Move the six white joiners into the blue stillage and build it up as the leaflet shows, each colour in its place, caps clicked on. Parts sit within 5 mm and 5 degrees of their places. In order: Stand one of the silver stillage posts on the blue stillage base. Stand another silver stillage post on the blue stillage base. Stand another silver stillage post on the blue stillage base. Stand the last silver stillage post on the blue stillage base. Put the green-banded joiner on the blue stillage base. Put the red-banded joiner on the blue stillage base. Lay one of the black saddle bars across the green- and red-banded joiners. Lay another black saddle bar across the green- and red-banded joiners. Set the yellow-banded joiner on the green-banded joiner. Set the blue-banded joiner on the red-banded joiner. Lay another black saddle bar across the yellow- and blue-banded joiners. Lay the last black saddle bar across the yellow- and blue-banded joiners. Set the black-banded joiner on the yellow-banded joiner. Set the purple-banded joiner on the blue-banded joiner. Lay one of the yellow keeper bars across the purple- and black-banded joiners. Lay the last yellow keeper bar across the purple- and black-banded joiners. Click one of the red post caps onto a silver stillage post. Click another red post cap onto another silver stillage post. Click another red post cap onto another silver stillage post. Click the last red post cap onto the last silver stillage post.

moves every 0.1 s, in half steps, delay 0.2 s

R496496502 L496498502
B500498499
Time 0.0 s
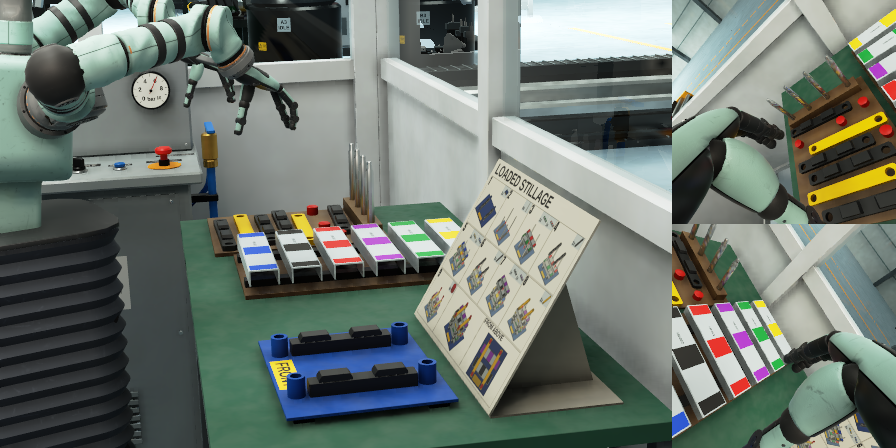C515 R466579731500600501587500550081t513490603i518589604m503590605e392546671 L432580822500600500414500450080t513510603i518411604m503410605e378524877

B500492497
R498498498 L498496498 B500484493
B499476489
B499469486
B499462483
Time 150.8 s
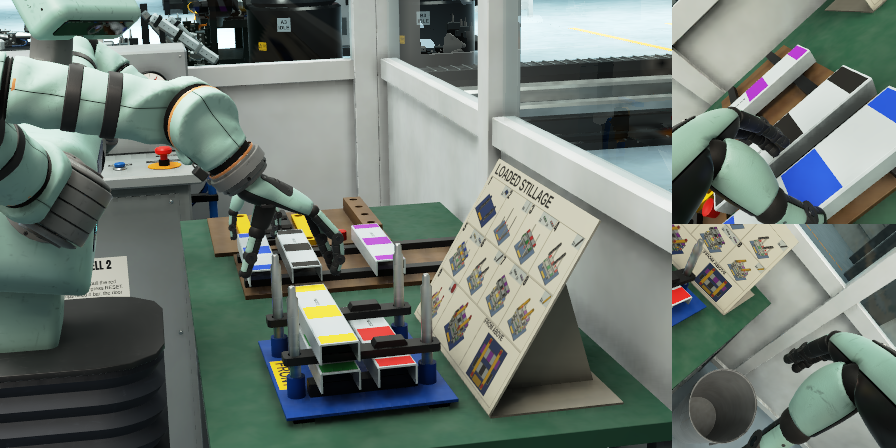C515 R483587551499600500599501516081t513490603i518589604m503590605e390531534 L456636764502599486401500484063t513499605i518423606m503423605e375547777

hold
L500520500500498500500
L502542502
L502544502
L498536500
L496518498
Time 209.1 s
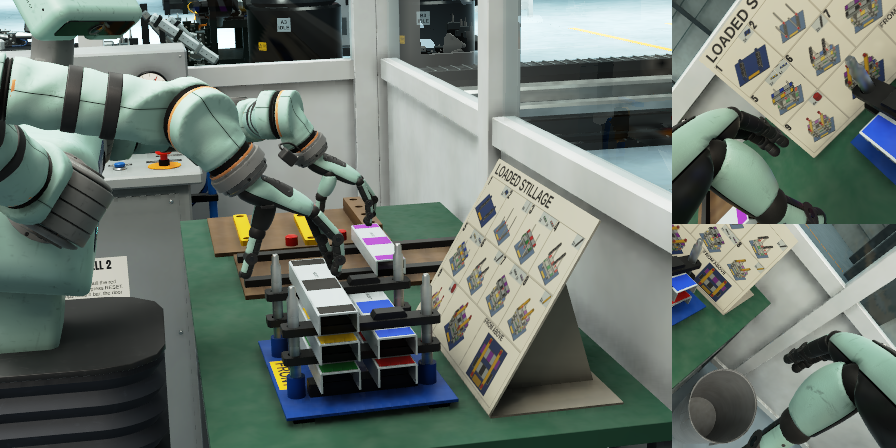C515 R483588551499600501599501516081t513490603i518589604m503590605e389531534 L500612693499600501401499483064t513499604i518423605m503422606e448582757

L517526601
L517528601
L517528601
L515526601
L515526601500500498500
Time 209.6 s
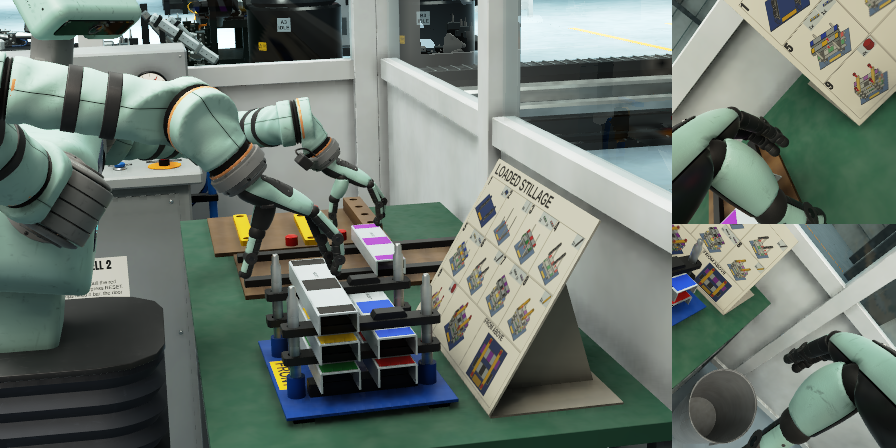C515 R483588551499600501599501516081t513490603i518589604m503590605e389531534 L504620719499600501401499483064t513499604i518423605m503422606e434588769

L517528601
L517528601
L515526601
L515526599500502498500
L515526595
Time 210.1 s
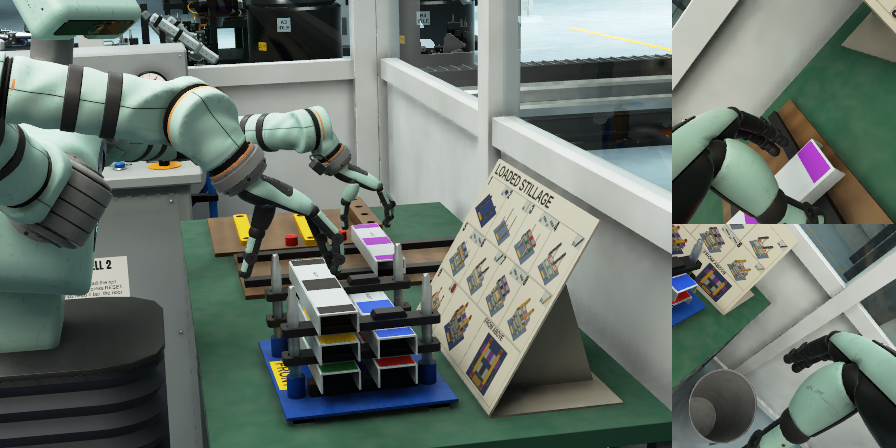C515 R483587551499600501599501516081t513490603i518589604m503590605e389531534 L510629750499600500401499483064t513499604i518423605m503422606e419590777

L514524587
L513520575
L510514559
L504506532
hold
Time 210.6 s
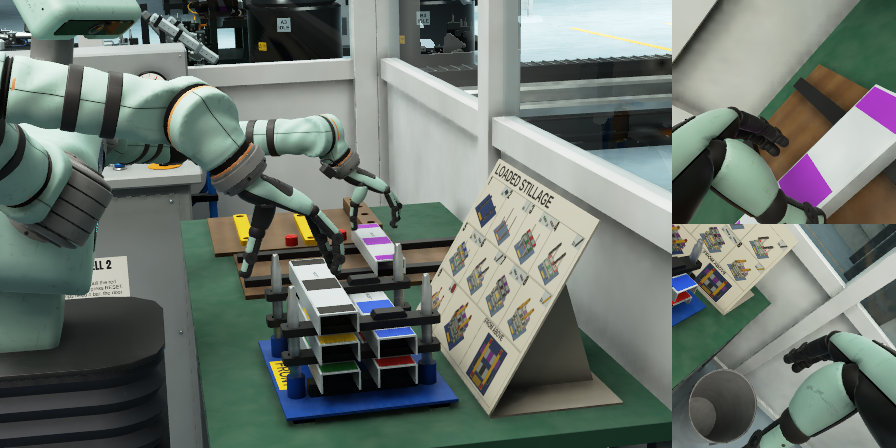C515 R483587551499600500599501516081t513490603i518589604m503590605e389531534 L514635771500600500401500484064t513499604i518423605m503422606e417592777

hold
hold
hold
hold
L500498498
L500498496
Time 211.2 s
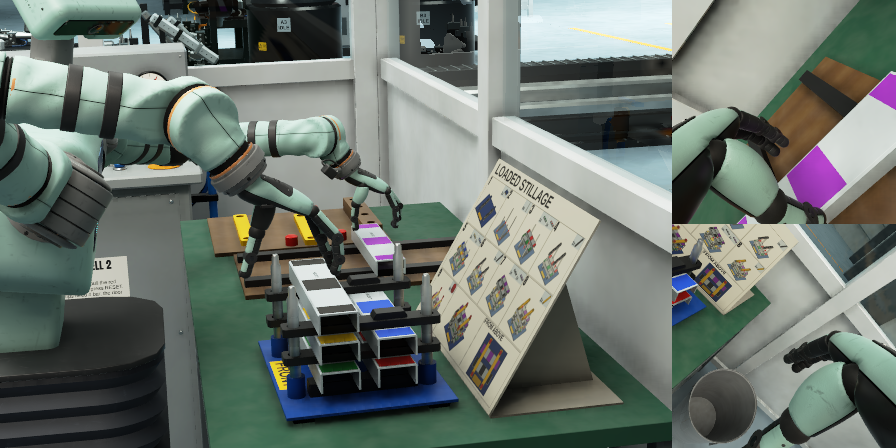C515 R483587551499600500599501516081t513490603i518589604m503590605e389531534 L514636774500600500401500484064t513499604i518423605m503422606e417593777

hold
hold
hold
L498518500498500500500
L498540500
L498544500
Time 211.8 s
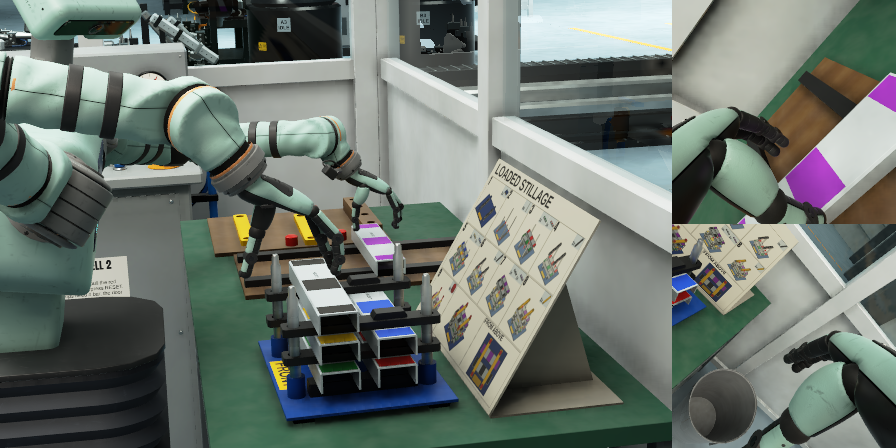C515 R483587551499600500599501516081t513490603i518589604m503590605e389531534 L514636773500600500401500484064t513499604i518423605m503422606e418593777

L498534502
L498518500
hold
hold
hold
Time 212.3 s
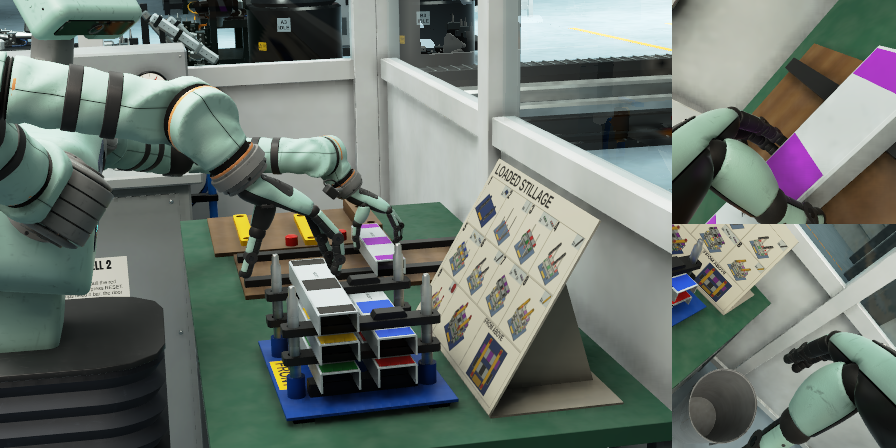C515 R483587551499600500599501516081t513490603i518589604m503590605e389531534 L514646773500600499401500484064t513499604i518423605m503422606e418598776

hold
hold
L498496502
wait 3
Lt500495500i500504500m500505500
hold
L498498498t500495500i500504500m500505500
